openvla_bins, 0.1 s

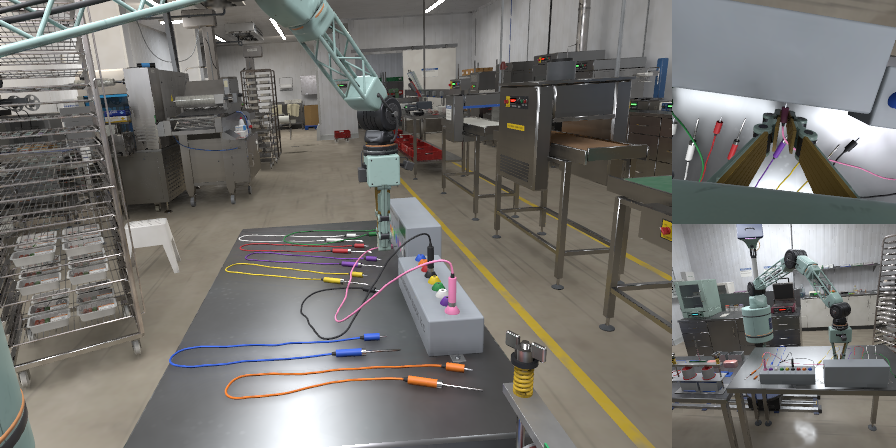R 131 47 1288, 6 96 28, 4 28 -96, 12. Base. Camera 473, -6 -96 -27

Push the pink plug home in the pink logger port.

131 128 128 127 128 129 1 128 128 128
